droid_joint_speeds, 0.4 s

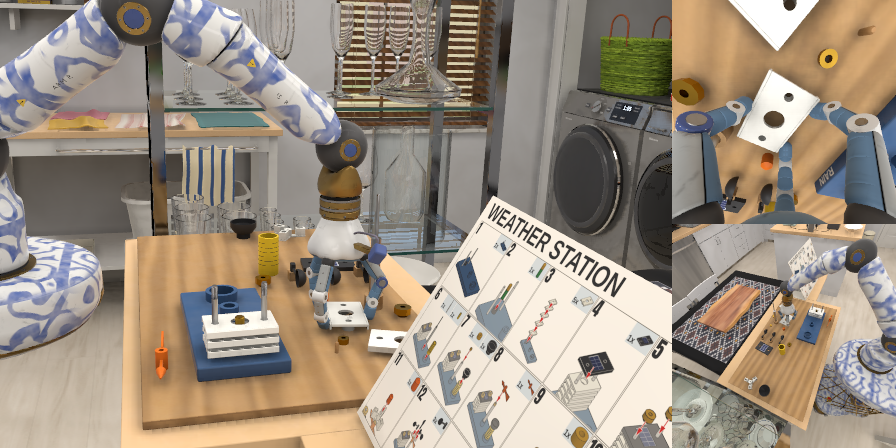R joints 31 48 26 88 -26 50 -166, 572 -118 908, 0 0 -100, -99 15 0, 68, tips 0 -47 147, 32 22 146, -33 22 146. Torso joints 579. Base. Camera 281 -1132 1336, 26 93 -27, 96 -26 3

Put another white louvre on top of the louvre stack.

[0.09, -0.06, 0.12, 0.02, -0.05, 0.09, 0.06, 0.63, 0.000, -0.003, -0.001, 0.003, -0.003, 0.001, 0.000, 0.000, 0.000, -0.001, 0.000, 0.000, 0.000]
